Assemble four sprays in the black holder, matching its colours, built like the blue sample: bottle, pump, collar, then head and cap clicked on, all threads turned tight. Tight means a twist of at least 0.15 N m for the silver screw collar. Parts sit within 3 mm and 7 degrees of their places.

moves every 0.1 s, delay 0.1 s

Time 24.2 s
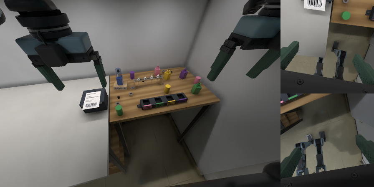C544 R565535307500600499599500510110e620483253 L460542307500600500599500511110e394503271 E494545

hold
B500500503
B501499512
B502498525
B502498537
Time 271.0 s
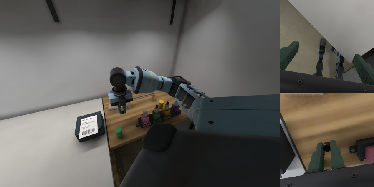C534 R482591346500600500592500539014e556557357 L418547244500600500554500584110e405507170 E443534

R545472494
R545475494
R543479494
R538485494
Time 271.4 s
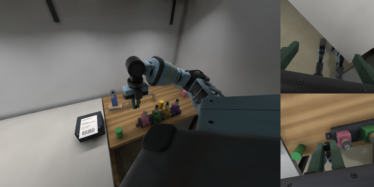C534 R501580344500600501592500539014e574548355 L418547244500600500554500584110e404507170 E443534

R526494496
R515500498
R506502499
R502501500
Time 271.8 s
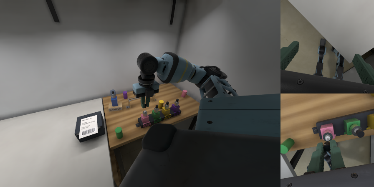C534 R509579343500600500592500539014e583543351 L418547244500600500554500584110e405507170 E443534

hold
hold
R500502500
R500505501
R500508501
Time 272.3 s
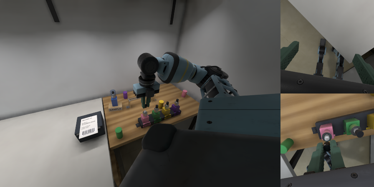C534 R509579343500600500592500539014e583543351 L418547244500600500554500584110e405507170 E443534

R500509500
R499509499
R500509500
R500508500
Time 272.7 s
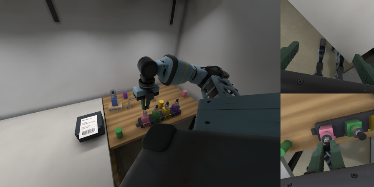C534 R509583343500600500592500539014e584543351 L418547244500600500554500584110e405507170 E443534

R500507500
R500507500
R500508501
R500509501500501500500
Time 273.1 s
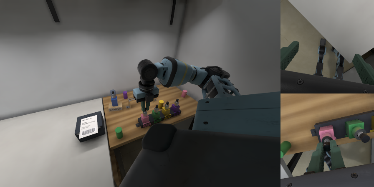C534 R509585343500600500592500539014e585543351 L418547245500600500554500584110e404507171 E443534

R500508501
hold
hold
R500503501
R501500501500500500512
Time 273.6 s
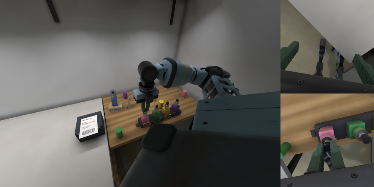C534 R509586343500600500592500539014e585543351 L418547244500600500554500584110e404507170 E443534

hold
R500500500
hold
R500499500
R501494501
